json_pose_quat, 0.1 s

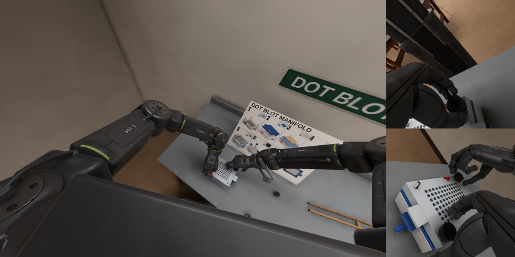R 362 -158 71, 1 4 -100, -3 100 4, 66, tips 13 0 105, 20 79 105, 5 79 105, -9 33 56, -18 33 50. L 331 -10 78, 0 0 -100, 100 -8 0, 29, tips 13 -18 105, 19 -59 105, 5 -60 105, -8 -34 55, -18 -33 50. Base. Camera 119 14 750, 54 12 -83, 22 -98 0
{"right": {"position": [0.362, -0.158, 0.071], "rotation": [0.006, -0.013, 1.000, 0.020], "gripper": 0.066, "thumb": [0.013, 0.000, 0.105], "index": [0.020, 0.079, 0.105], "middle": [0.005, 0.079, 0.105], "ring": [-0.009, 0.033, 0.056], "little": [-0.018, 0.033, 0.050]}, "left": {"position": [0.331, -0.010, 0.078], "rotation": [0.001, -0.736, -0.676, -0.003], "gripper": 0.029, "thumb": [0.013, -0.018, 0.105], "index": [0.019, -0.059, 0.105], "middle": [0.005, -0.060, 0.105], "ring": [-0.008, -0.034, 0.055], "little": [-0.018, -0.033, 0.050]}, "base": [0.000, 0.000, 0.000]}

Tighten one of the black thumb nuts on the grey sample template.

{"right": {"position": [0.362, -0.160, 0.059], "rotation": [0.001, -0.012, 1.000, -0.002], "gripper": 0.070, "thumb": [0.013, 0.001, 0.105], "index": [0.020, 0.079, 0.106], "middle": [0.003, 0.086, 0.108]}, "left": {"position": [0.331, -0.010, 0.077], "rotation": [-0.002, -0.652, -0.758, -0.001], "index": [0.019, -0.060, 0.105], "little": [-0.018, -0.033, 0.049]}, "base": [0.000, 0.000, 0.001]}
